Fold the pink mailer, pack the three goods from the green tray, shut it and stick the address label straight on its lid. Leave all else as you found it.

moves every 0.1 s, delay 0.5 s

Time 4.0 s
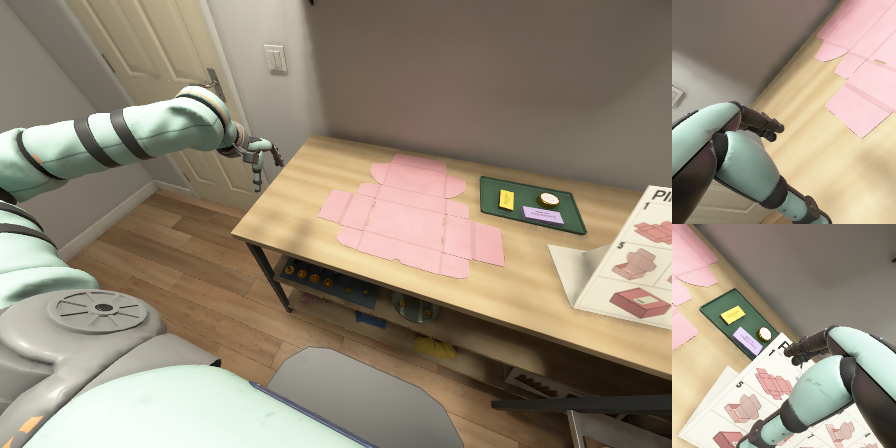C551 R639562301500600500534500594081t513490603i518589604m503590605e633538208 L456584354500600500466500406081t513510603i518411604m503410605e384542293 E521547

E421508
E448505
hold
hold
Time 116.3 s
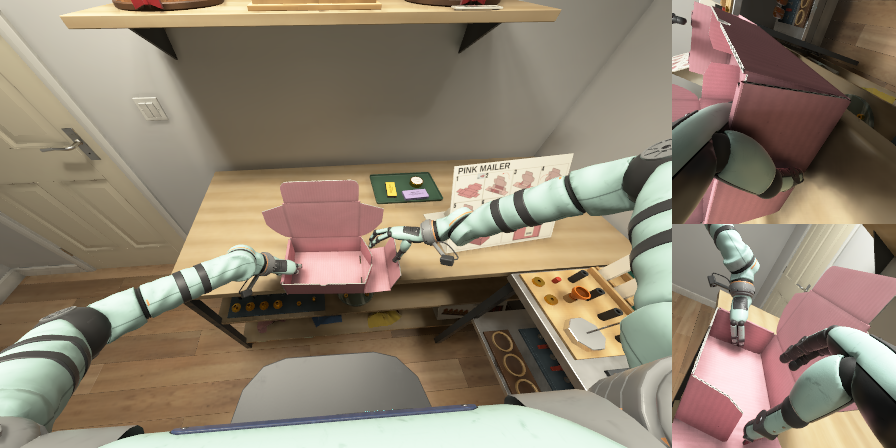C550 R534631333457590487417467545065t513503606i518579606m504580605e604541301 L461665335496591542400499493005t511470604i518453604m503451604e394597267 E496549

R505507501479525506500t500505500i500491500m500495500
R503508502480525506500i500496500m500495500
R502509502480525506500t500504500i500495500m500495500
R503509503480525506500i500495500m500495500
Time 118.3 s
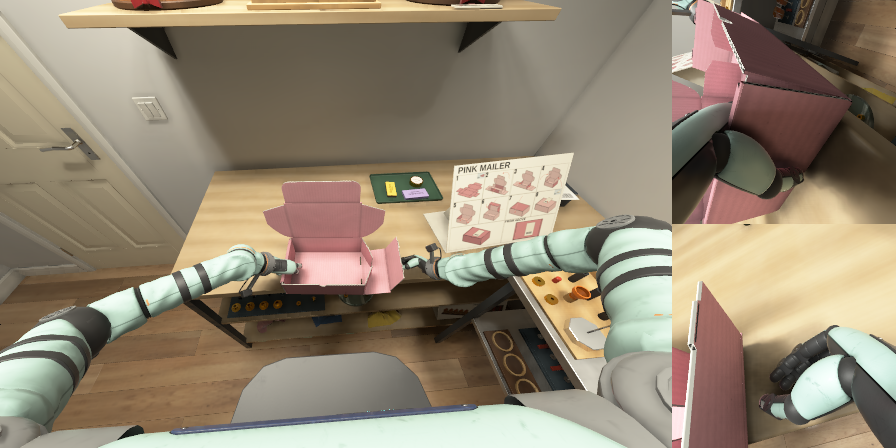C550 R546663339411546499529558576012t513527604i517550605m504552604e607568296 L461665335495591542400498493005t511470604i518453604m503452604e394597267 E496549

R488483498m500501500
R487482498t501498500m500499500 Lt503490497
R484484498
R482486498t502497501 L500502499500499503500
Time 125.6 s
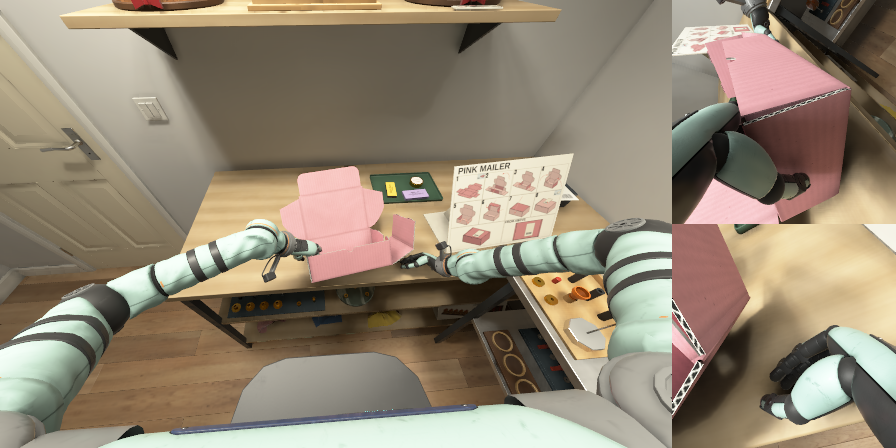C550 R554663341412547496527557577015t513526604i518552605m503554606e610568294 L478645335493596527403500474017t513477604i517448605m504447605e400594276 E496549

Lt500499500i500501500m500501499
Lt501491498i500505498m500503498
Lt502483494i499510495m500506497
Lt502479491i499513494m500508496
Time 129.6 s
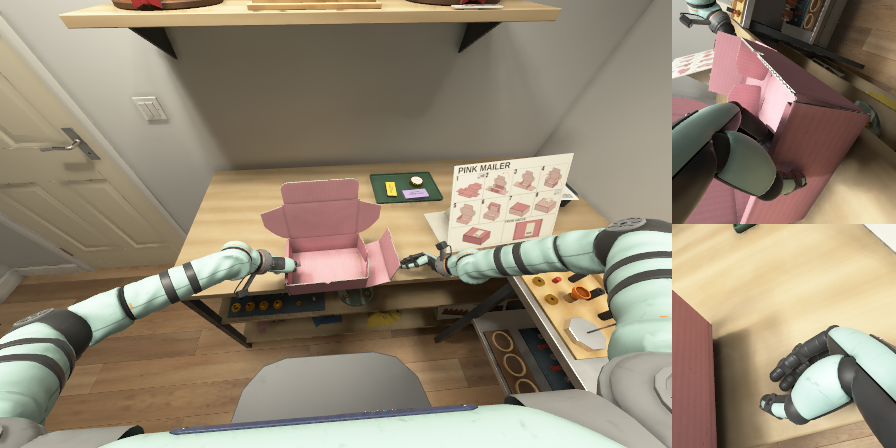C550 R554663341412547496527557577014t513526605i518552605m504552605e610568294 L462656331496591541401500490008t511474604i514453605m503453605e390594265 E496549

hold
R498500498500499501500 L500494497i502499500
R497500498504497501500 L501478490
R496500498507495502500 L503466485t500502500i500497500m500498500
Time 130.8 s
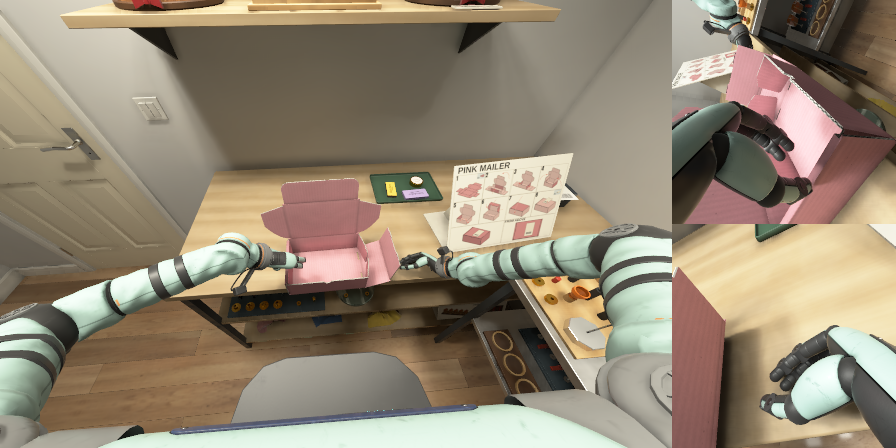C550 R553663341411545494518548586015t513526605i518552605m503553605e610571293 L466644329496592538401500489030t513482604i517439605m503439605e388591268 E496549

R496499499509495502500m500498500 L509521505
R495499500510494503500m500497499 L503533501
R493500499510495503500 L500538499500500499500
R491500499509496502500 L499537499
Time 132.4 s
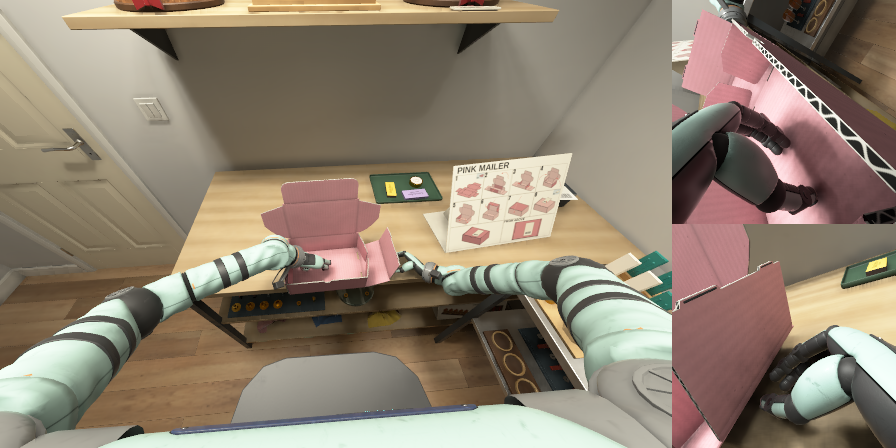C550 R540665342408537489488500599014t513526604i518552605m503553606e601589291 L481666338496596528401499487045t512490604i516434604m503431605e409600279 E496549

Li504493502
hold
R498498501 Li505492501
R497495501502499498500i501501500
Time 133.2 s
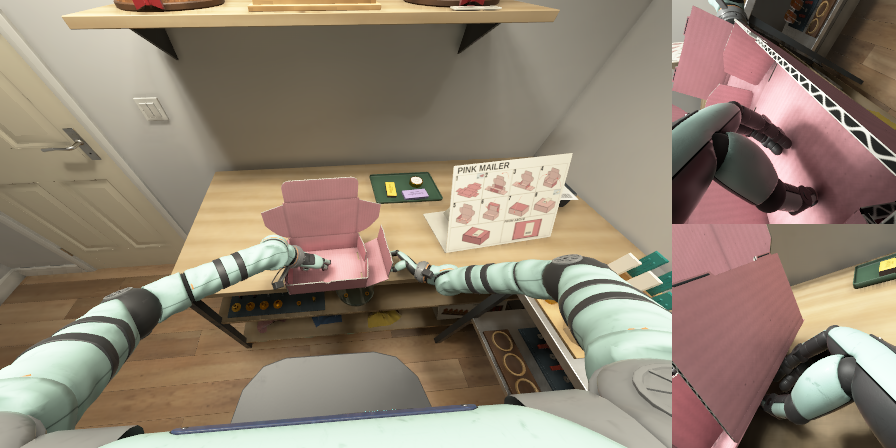C550 R535663341408538489488500599014t513526604i517552605m503553606e601588292 L481665338497596528401500487045t512490604i516434606m503431605e409600278 E496549

R487487499509495491500
R486488499510494492500
R487491499511495493500t500497500i500503500m500503500e502499498 Li505491501
R491493499512498496500i500504500
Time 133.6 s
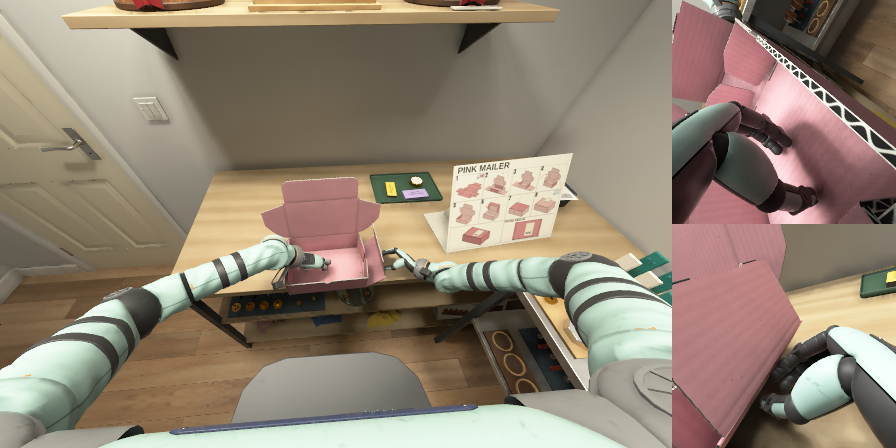C550 R533660341411543489486496599014t513526604i518553605m503553606e604585292 L481665338497596528401500487046t512490604i517433605m503431605e409600278 E496549

R496494499512501499500i500505500 L499510499i505490501
R498496499511502501500t500496500i500507500m500504500
R499497500511503502500t500497500
R499497500511504502500t500495500i500508500m500505500 L499510499
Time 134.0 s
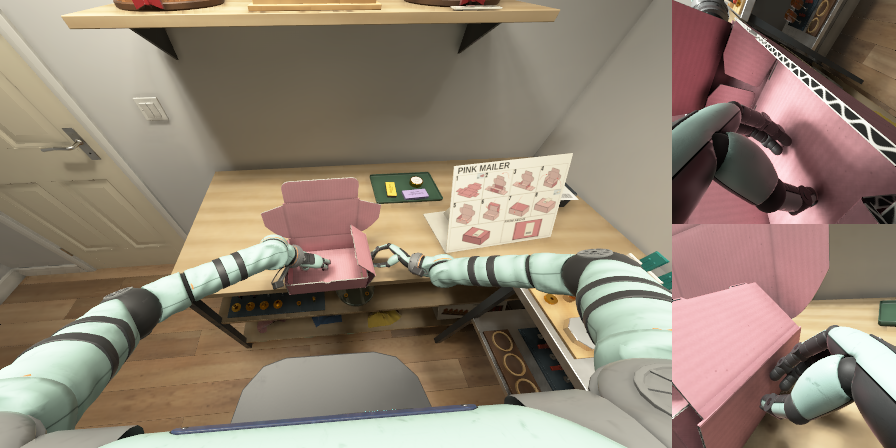C550 R528655341418556490477484596014t513526604i518553605m503553606e606583291 L481665338497596528401500487046t512490604i518432605m503431605e409600278 E496549

R498497500511504502500t500497500m500503500 Le506505498
R498497501512503501500t500495500i500508500m500505500 L499509499i504489501
R498497501512502501500m500503500
R498498500511501501500t500494500i500507500m500505500
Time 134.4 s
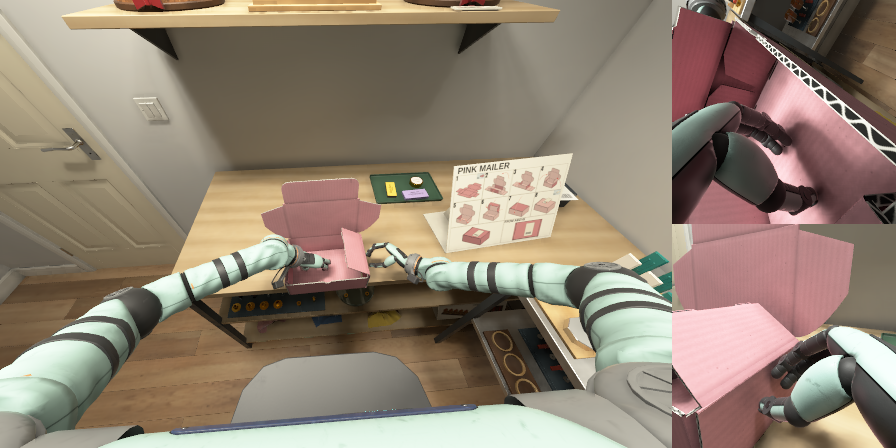C550 R526653340420560500476468592021t512523605i518557605m503556606e608587286 L481665338497596528401500487046t512490604i518432605m503431605e409600278 E496549

R498499501511499501500t500497500i500504500m500503500 Li504489500
R497498500511496500500t500495500i500503500m501506500
R497497500511494499500i500499501
R497497499512492499500t501495500i500500501m501508500
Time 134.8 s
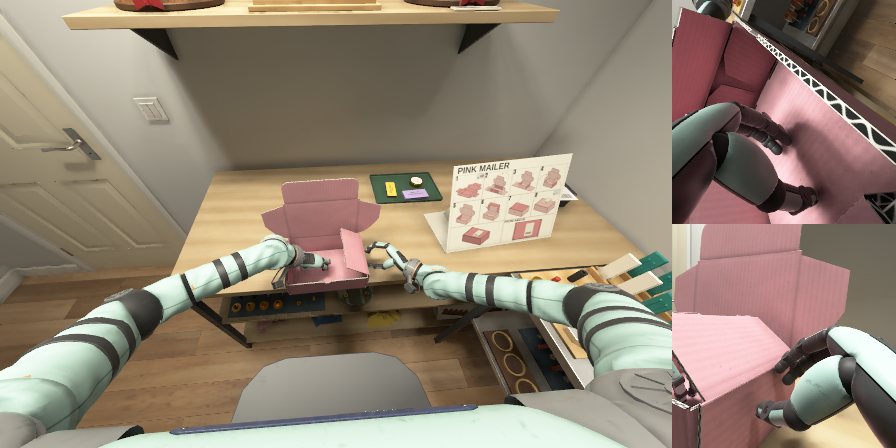C550 R525652341419557515482452586032t512518605i518564605m503561606e608593280 L481665338496596528401500487046t512490604i518432605m503431605e409601278 E496549

R497497499512489498500i500499500
R496496499511487497500t501494500i500502500m500504500
R496496500511486497500t501495500 Li503489499
R496497500510486496500t502493500i500504500m499502500 L499509499i503488499
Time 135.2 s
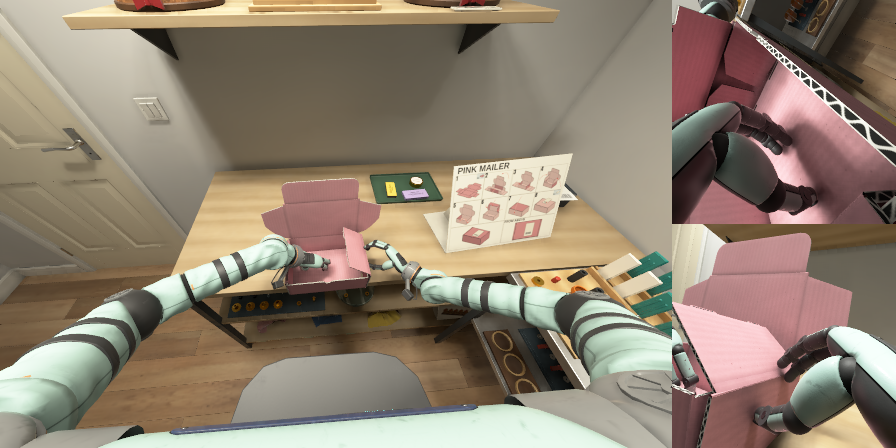C550 R524651341418552523481438576042t512513605i518571605m503565605e606596279 L481665338496596528401500487046t512490604i518432606m503431605e409601278 E496549

R496497501509487494500t502494500i500503500
R496497501508487493500t502494500i500504500m500503500 L500508499
R496498500507487491500m500503500
R495499500506488489500t499500500
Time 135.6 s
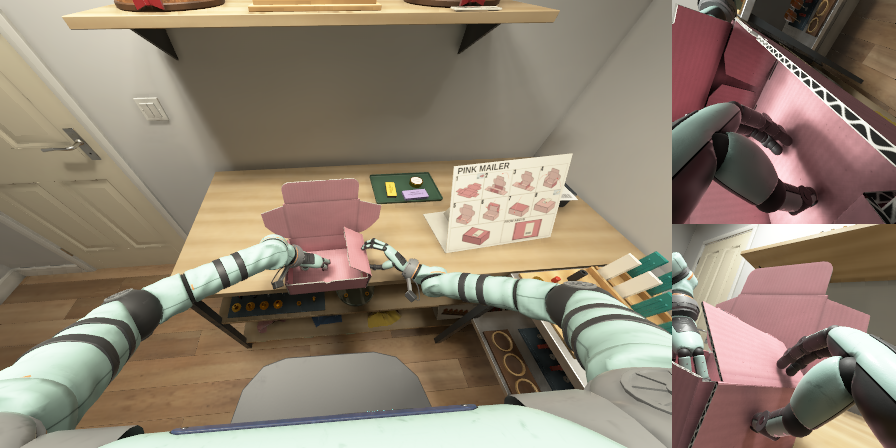C550 R523650340416551519469426559051t511508604i518570605m504573605e603595284 L481665338496596528401500487046t512490604i518432606m503431605e409601278 E496549

R495499500505489487500t499501500i500502500m500502500
R495499500504490486500t499502500m500502500 Li503490501
R494499500503490485500t500501500m500502500 L500507499
R493499499503490484500
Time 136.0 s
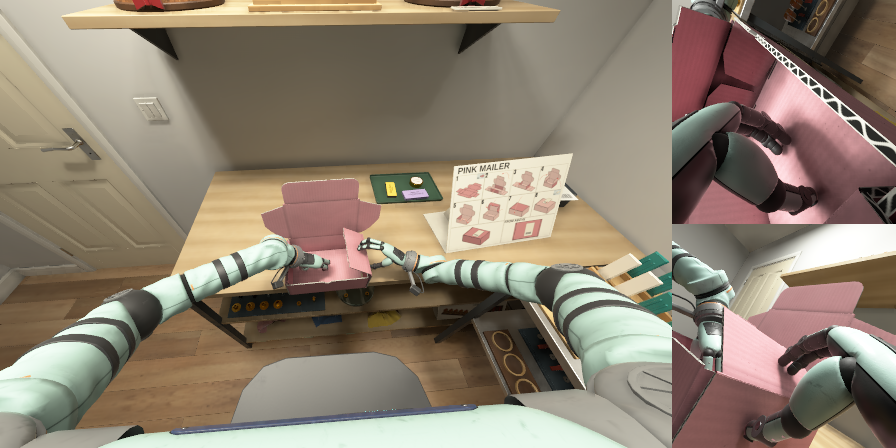C550 R521649339417555510452422539062t513501604i518575606m503575605e600591290 L481665338496596528401500487047t512490604i518431605m503431605e409601278 E496549

R494499500503491486500
R497499500502494492500m501500500
Li503490500
hold
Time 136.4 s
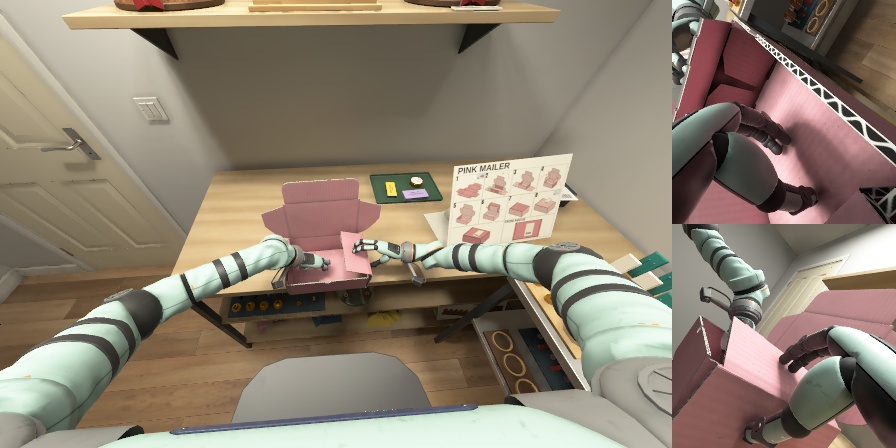C550 R519649339428569502433430523065t513500604i518577606m503578605e598584296 L481665338496596528401500487047t512490604i518431605m503431605e409601278 E496549

Rm500499500
Li503491500
hold
Rm500498500
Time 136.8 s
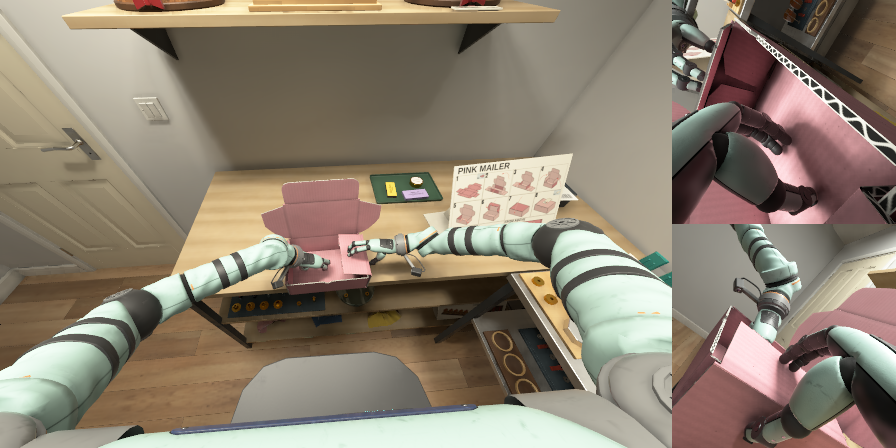C550 R517650338442582497419443511066t513501604i518578606m503580605e596576302 L481665338496596528401500487047t512490604i518431606m503431605e409601278 E496549

R501500501
hold
R501499500 Li502491499
hold
Rm499498500
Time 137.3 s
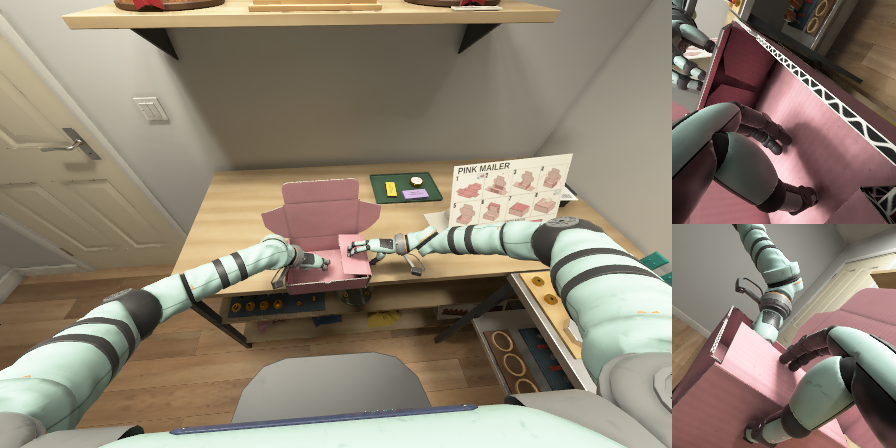C550 R517650338442582497418443510066t513501604i518578606m504579605e596576302 L481665338496596528401500487047t512490604i518431606m503431605e409601278 E496549

hold
R499501500501502495500
R498502501502504489500 Li503492501
R498503501503505485500
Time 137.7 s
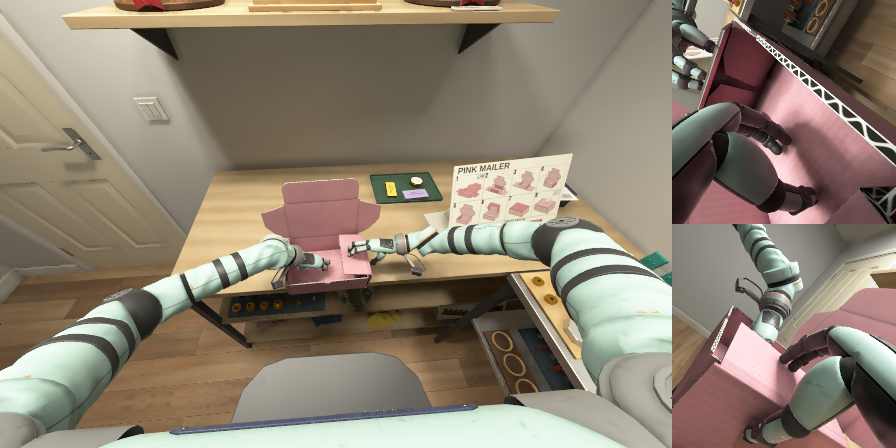C550 R517650338442582497418443510065t513500604i518578606m504579605e596576302 L481665338496596528401500487047t512490604i518431605m503431605e409601278 E496549

R498503501503506484500
R497502501503505484500m500500501
R497503501503504484500
R498504501504502486500
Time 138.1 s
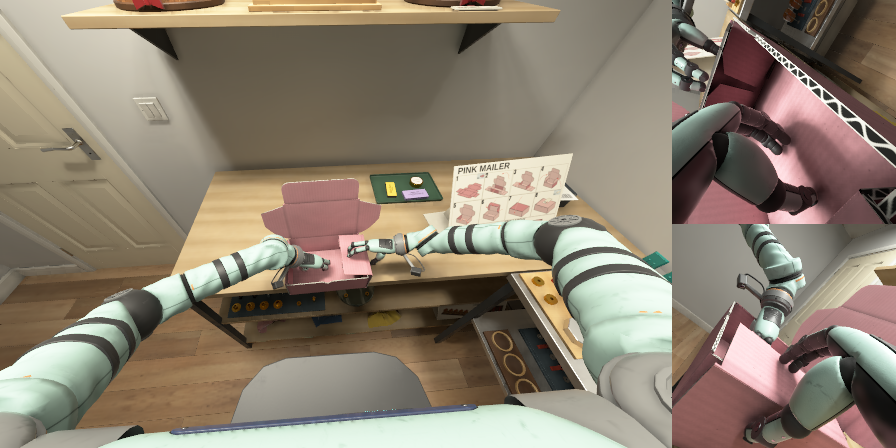C550 R517650339447585499416447511065t513500604i518578606m503577605e596575302 L481665338496596528401500487047t512490604i518431604m503431605e409601278 E496549

R498505502504500487500t500501500
R498505502504498489500t500502500m500499500 Li503493501
R499505502504496490500t500510501i500495501m500497500
R501505502504494492500
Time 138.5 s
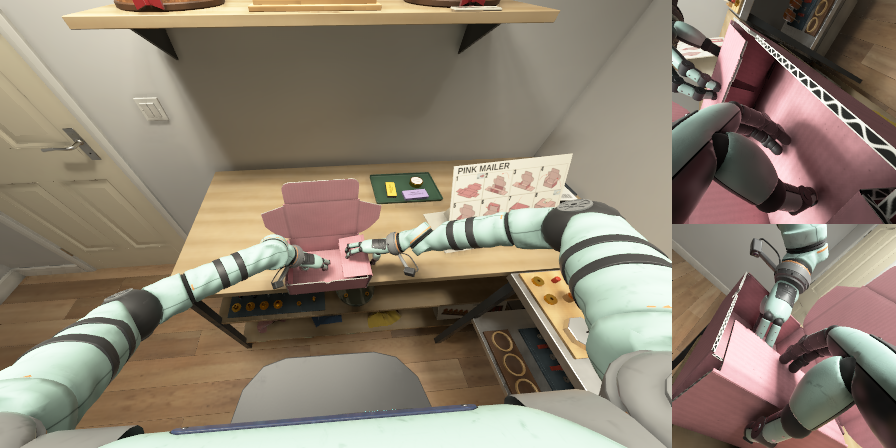C550 R517652339468595508407468516065t513501604i518578606m503578605e596569305 L481665338496596528401500487047t512490604i518431605m503431605e409601278 E496549

R501505502504492493500t500506500i500496500
R501505502504490494500
R501504501504489495500
R501504501505489495500
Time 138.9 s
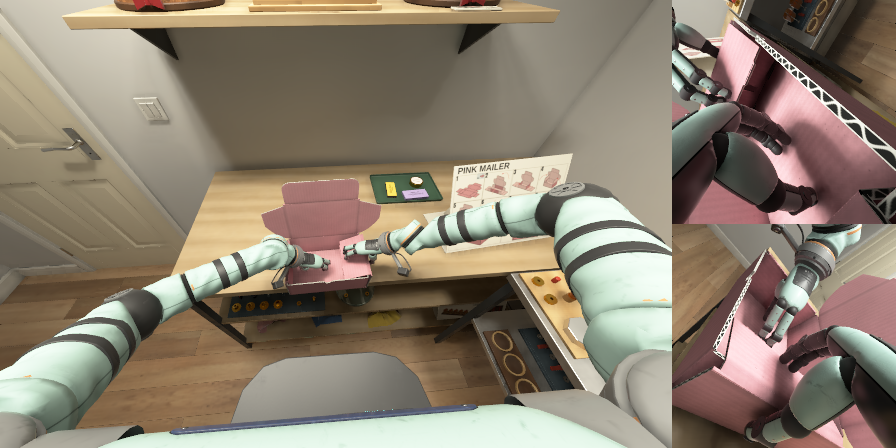C550 R516654340485598515402483514064t513502604i518578606m503578605e592563309 L481665338496596528401500487047t512490604i518431605m503431605e410601278 E496549

R501505500505489495500t500504500i500494500m500496500
R501505500505491494500m500495500
R502505500506494493500t500504500i500494500
R503506501507496493500t500504500i501493500m500496500
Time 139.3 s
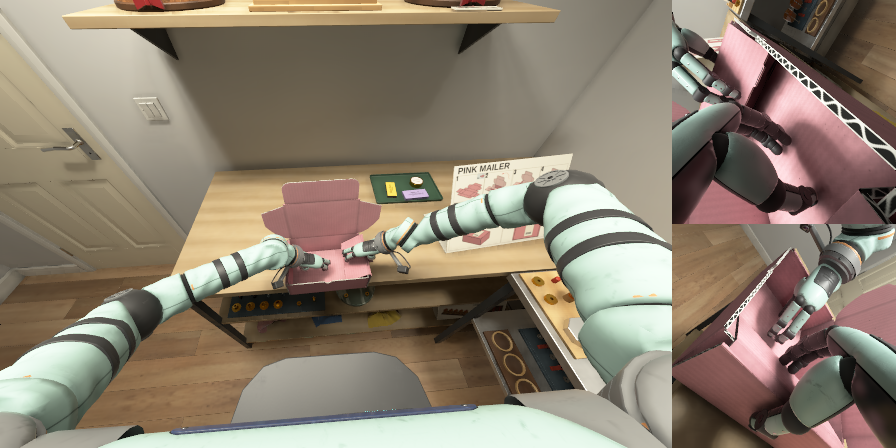C550 R517655341492598520400491500054t513509605i517576606m503576605e586560312 L481665338496596528401500487047t512490604i518431605m503431605e410601278 E496549

R503507501508497492500t500504500i501493500m500496500 Li503493501
R503508500509498492500t500504499i500493499m500496499
R503508500510498492500t500505499i500494499m500496499
R502506501508500494500t500504499i500495500m500496500 Li503493500
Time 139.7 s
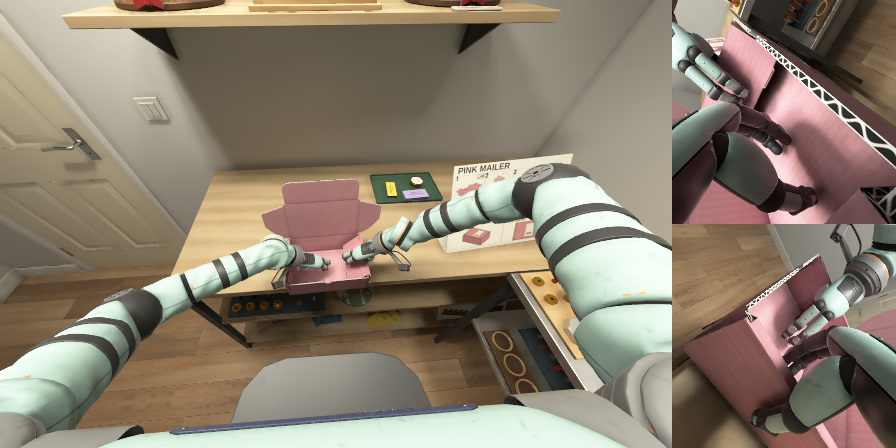C550 R517658341496596527401500485048t513512605i517573605m503572605e582558314 L481665338496596528401500487047t512490604i518431605m503431605e410601277 E496549

R502502501504504497500t500504499i500495500m500496500
R503501501501506499500t500503500
R503501502500507499500
R502501501501507500500t501501500
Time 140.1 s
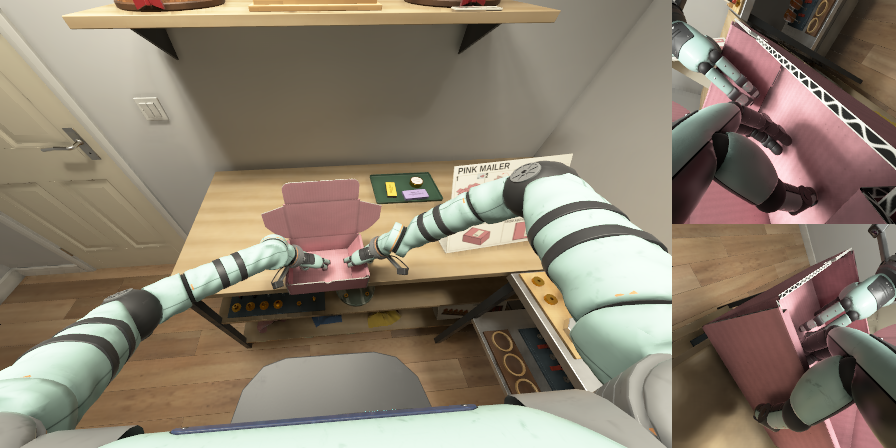C550 R518661342505592540403514482038t513517604i517566605m503568605e578558315 L481665338496596528401500487046t512490604i518431606m503431605e410601278 E496549

R502501502501507500500
R502501502501506500500i500495500 Li502494500
R502501501
hold
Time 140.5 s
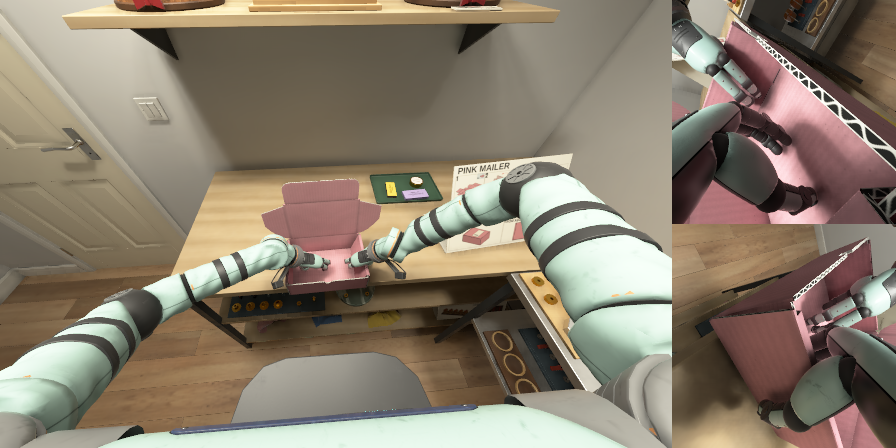C550 R519662342512589544402519488032t513520604i518565605m503564605e577559315 L481665338496596528401500487046t512490604i518431606m503431605e410601278 E496549

Li503494500
hold
hold
R502502501500500501500 Li503495500
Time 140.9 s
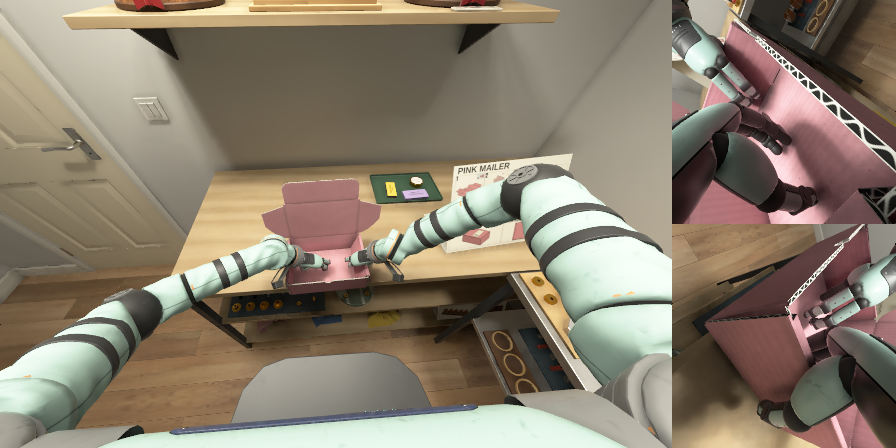C550 R519662343515589543402518496033t513520604i518566605m503565605e578559315 L481665338496596528401500487047t512490604i518431606m503431605e410601278 E496549

R502501501500498504500
R502501501500498506500 Li503495501
R503501501500498507500t501502500i499493499m500497500
R503500501500497507500t501502500 Li503496501
R504499501499497507500t500503500i500495499
R504499501499497508500t500503500i500494500m500497500
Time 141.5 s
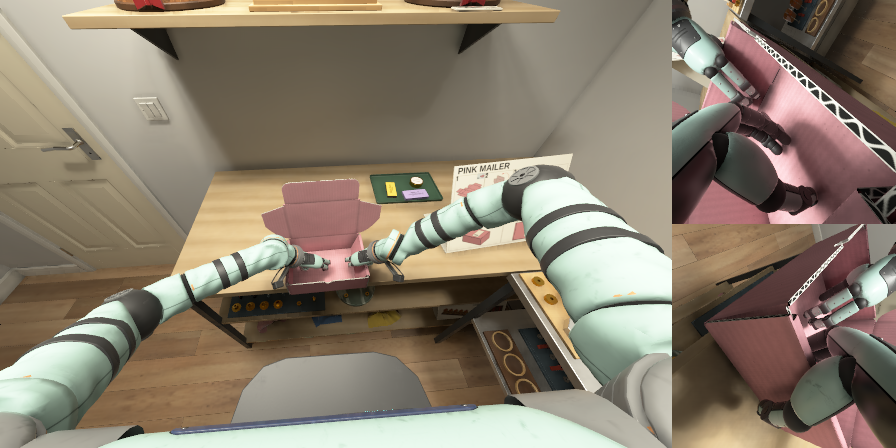C550 R519662343513589543402517495033t513520603i518566605m503565605e579560314 L481665338496596528401500487047t512490604i518431605m503431605e410601278 E496549

R503499501500497508500t500504499i500493499m500497499
R503498501500498505500t500505499i500492499m500496499 Li502496501
R503498501500499502500t500506499i500491498m500495499
Rt500506499i500490498
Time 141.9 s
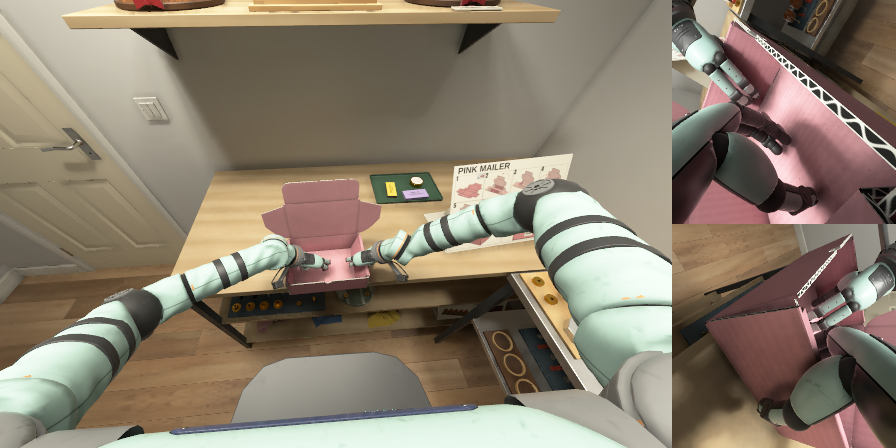C550 R519662342503590543401507491029t514522603i518564605m503563605e585565311 L481665338496596528401500487047t512490604i518431605m503431605e410601278 E496549

R502499500500500501500t500507498i499489498m500495499
Rt500508498i499489498
Rt500509498i499488498m501494499 Li502497501
R502499501499499502500t501510497
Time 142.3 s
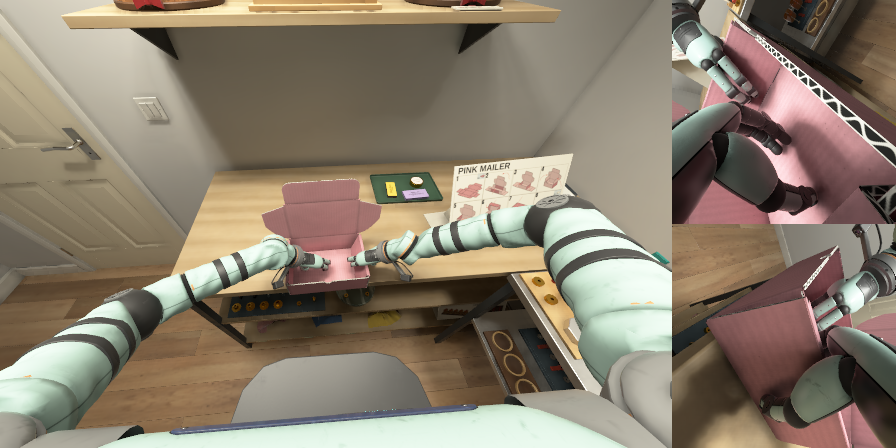C550 R519662343493591542401498487024t514526603i518563605m503561605e591569307 L481665338496596528401500487047t512490604i518430605m503431605e410601277 E496549

R502499501499498504500t501511496i500487497
R503499501500498506500t501513496i500487497m500494498 Li502498501
R503499500499497507500t501515495i500485496m500492498
R503499500t501515495i499484496
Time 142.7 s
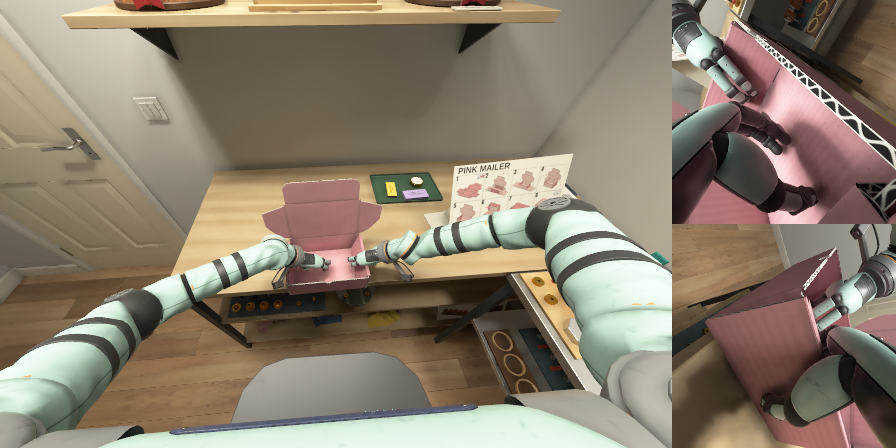C550 R520662343491590542401497486022t514527603i518561605m503560605e591570307 L481665338496596528401500487047t512490604i518430605m503431605e410601277 E496549

R502499500500499502500t501516494m500492497
Rt501517494i499483495m500491497
hold
Rt502518493i500482495
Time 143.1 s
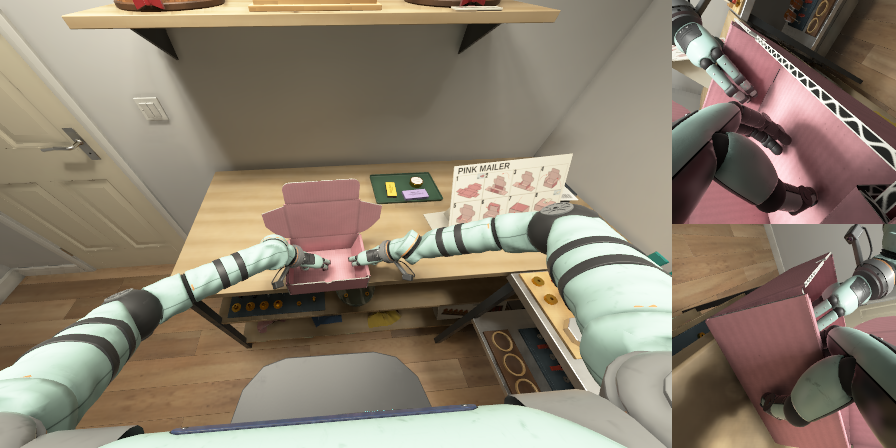C550 R519662343486590541402492484021t514527603i518561606m504559605e593572305 L481665338496596528401500487047t512490604i518431606m503431605e410601278 E496549

Rt502519492i500481494m501490496 Li503498500
Rt502521491i500480494m501490496
hold
Rt502522491i499481494m500491497
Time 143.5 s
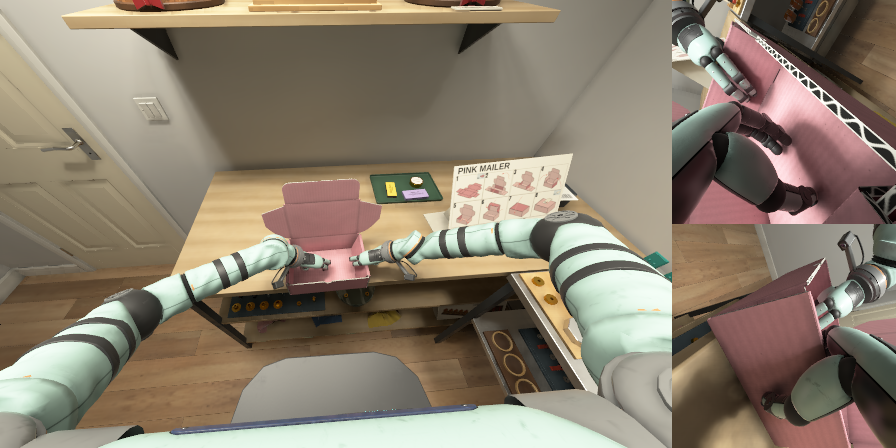C550 R520662343482590540402488482020t514528603i517560606m503559605e594574304 L481665338496596528401500487046t512490604i518431606m503431605e410601278 E496549

Rt502520492i498485495
Rt501508497i499495498m500498499
Rt500499500i500502500m500502500
Rt500498500i501503500m500503500 Li502497501
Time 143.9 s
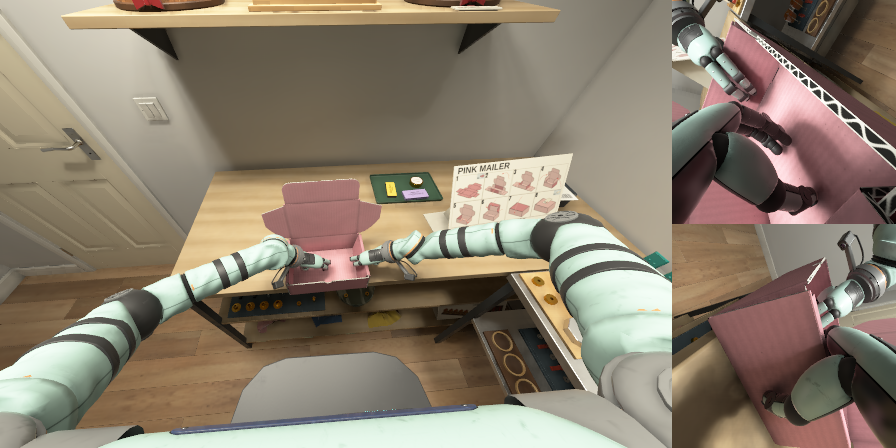C550 R520662343481590540402488482016t514529603i518557605m504557605e594574304 L481665338496596528401500487046t512490604i518431605m503431605e409601277 E496549

Rt500498500i501504500m500503500
Rt500498499m500503500
Rt500499500m500501500
Rt500499500 Li502497500
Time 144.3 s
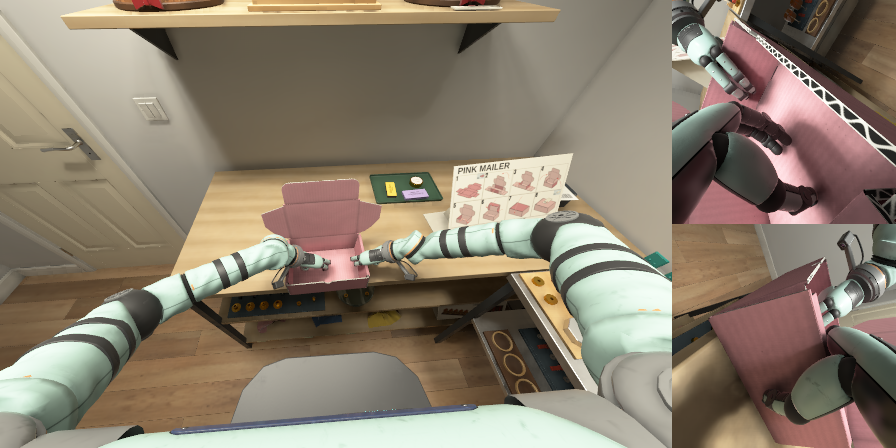C550 R520662343482590540402488482012t514530603i518554605m504554604e594574303 L481665338496596528401500487046t512490604i518431605m503431605e409601277 E496549

hold
R499499500500503495500t500497501m500501501
R498500500501506489500t499495501i499500500
R497500499502507486500t499495501
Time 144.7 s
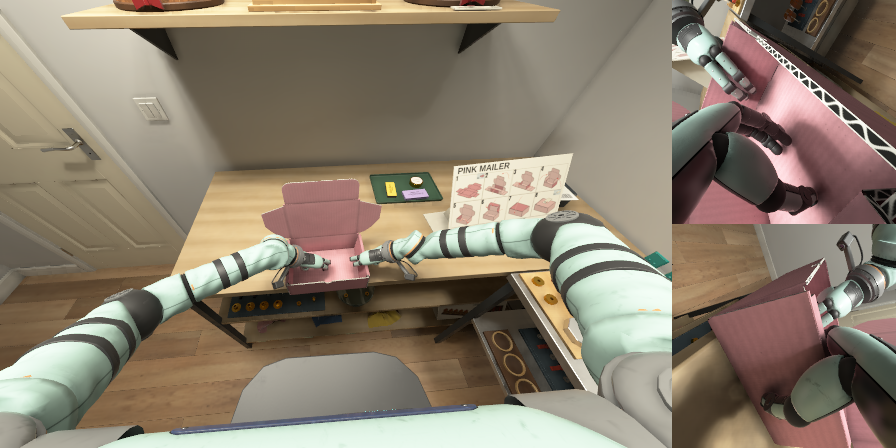C550 R520662343481590540402488482019t514527603i519558605m504558604e594574304 L481665338496596528401500487046t512490604i518431605m503431605e409601277 E496549

R497499500502507485500t499496501m500501500
R498499500501507484500t500497501
R498500499501507484500 Li502498501
R499499500501505489500t500499500
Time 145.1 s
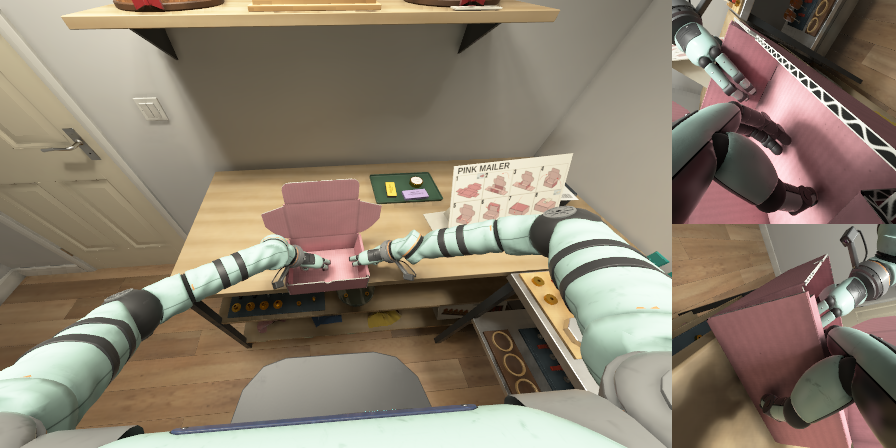C550 R519662343487590541401493485022t514525603i519559605m504558605e593573305 L481665338496596528401500487046t512490604i518431605m503431605e409601277 E496549

hold
Rt501511498i499494499m500497499
Rt502524493i499486497m500492498 Li502498502
Rt504534487i499478493m500487496
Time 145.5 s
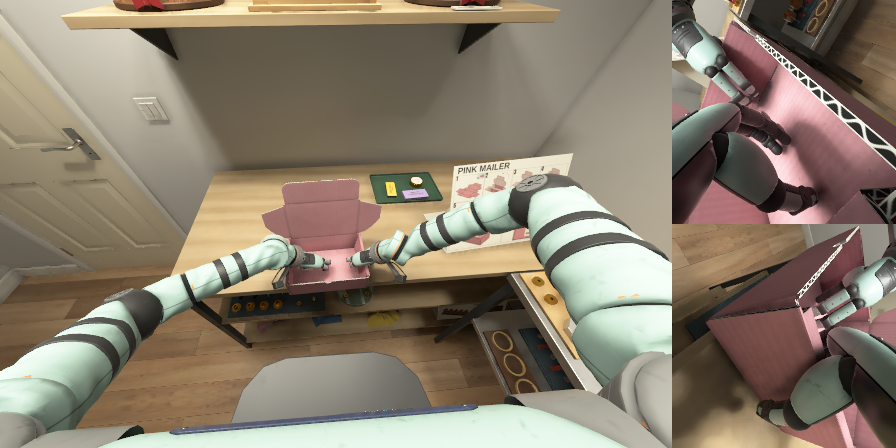C550 R520662343512589544401515495028t513520604i518559605m504560605e582562313 L481665338496596528401500487047t512490604i518431605m503431605e409601277 E496549

Rt503526489i499476492m500486495 Li502497501
R497500499500500500500t502518492i499478491m500487495
R496499499499499503500t502519491i500483493m500494498 Li502495500
R497499499499498505500t503520491
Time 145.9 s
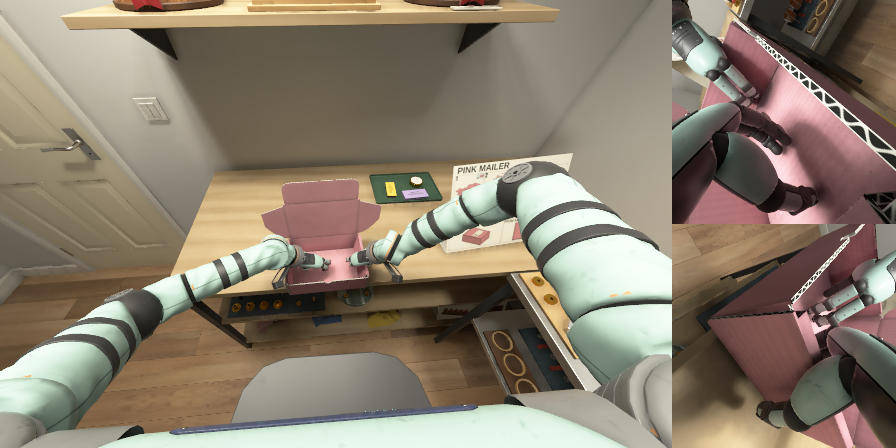C550 R520662343518588544402521498027t513522604i518561605m504561605e575558315 L481665338496596528401500487046t512490604i518432605m503431605e409601277 E496549

R498499500500497506500t503521490i501485494
R498499499500497507500t503524488i499484493m501493498
R499499499499497507500t503525487i499484493 Li502496501
R499499500499496507500
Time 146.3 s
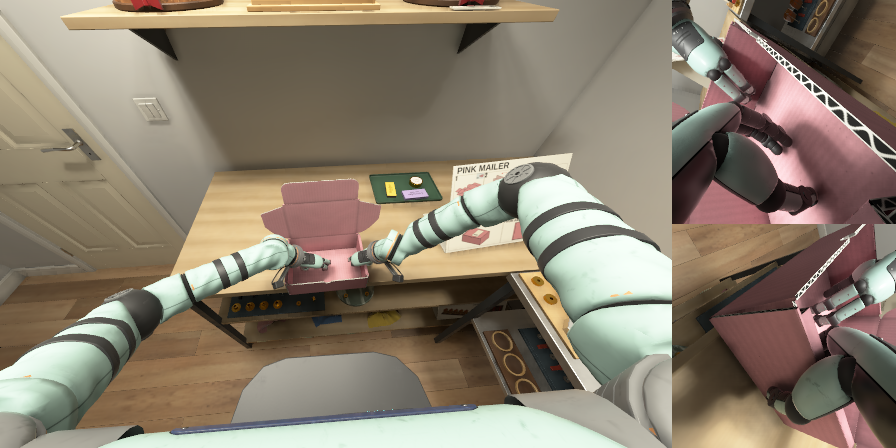C550 R520662343516589543402519497005t513533601i516550603m503551603e576559315 L481665338496596528401500487046t512490604i518433606m503431605e409601278 E496549

R498499500500496508500i502484493
R499499500500497507500
hold
Li503495500
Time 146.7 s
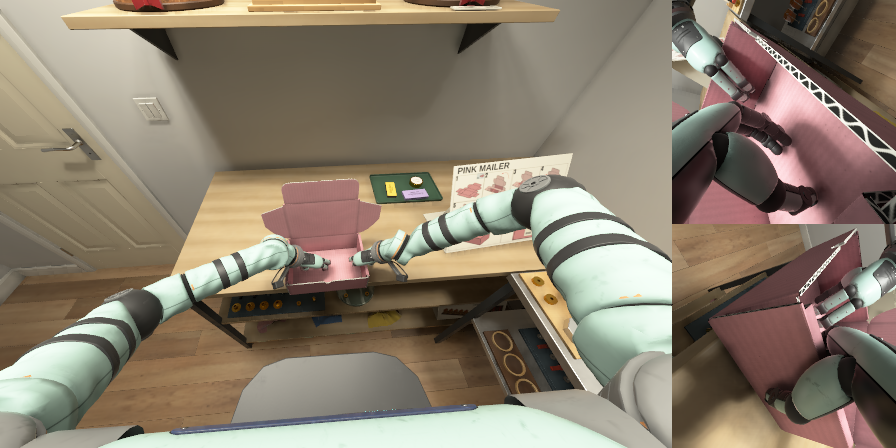C550 R520662343506590543401510493005t512532602i515549603m504550603e582563312 L481665338496596528401500487046t512490604i518432605m503431605e409601278 E496549

hold
Rt503524488i500483492m500493497
R498500500t502520491i500487494m499494497
R498503500t501516494i499490496m499496498
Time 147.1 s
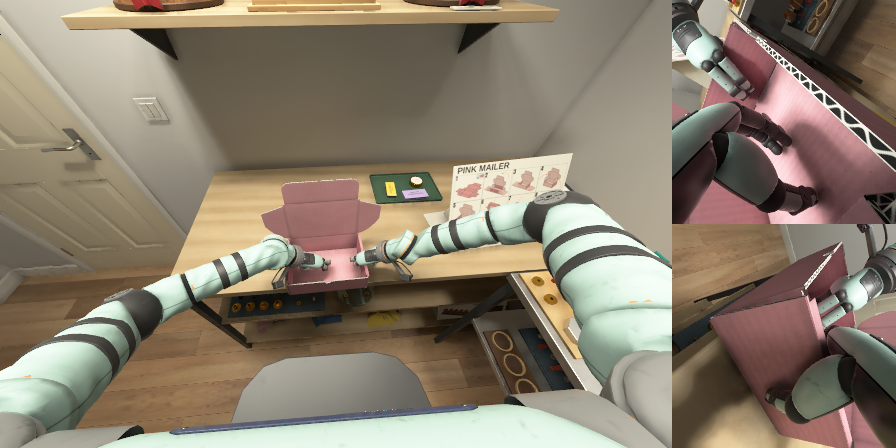C550 R520662343496590542401501488004t513533602i517549604m504550603e589567309 L481665338496596528401500487046t512490604i517432606m503431605e409601278 E496549

R498505499t501513495i498493497m500497498
R499507500t501511497m500498499
R499509500t502510497
R500510500t502509497i500495498m500499500
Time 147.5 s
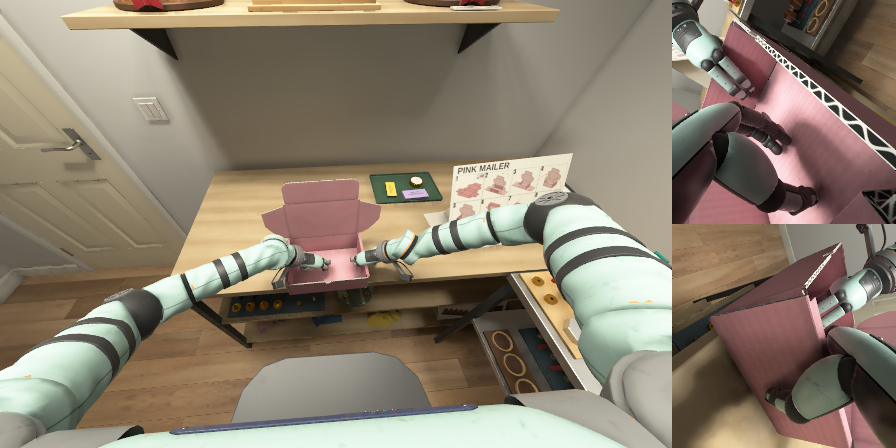C550 R520662343496590543401501488004t513533602i519549604m504550603e589568308 L481665338496596528401500487046t512490604i518431605m503431605e409601278 E496549

R500511500i500496499
R501512500t503511496i500497499
R501513501
Rt503510497i500498500 Li503497501
